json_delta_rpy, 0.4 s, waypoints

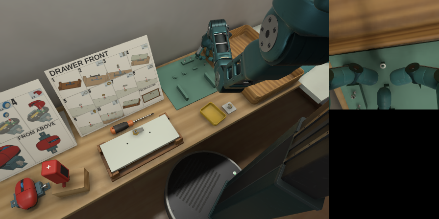R 359 -403 56, 0 0 -100, -43 90 0, 18, tips 0 -18 137, 15 9 136, -15 9 136. Base. Camera 103 384 831, 28 -45 -85, -82 -57 3

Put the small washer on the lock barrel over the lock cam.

{"arm": {"position": {"x": 2.9, "y": 0.4, "z": -43.8}, "rotation": {"roll": -0.1, "pitch": 0.0, "yaw": 0.0}, "thumb": {"thumb_x": 0.0, "thumb_y": 0.0, "thumb_z": 0.1}, "index": {"index_x": 0.2, "index_y": 0.1, "index_z": 0.1}, "middle": {"middle_x": -0.5, "middle_y": -0.3, "middle_z": 0.2}}}
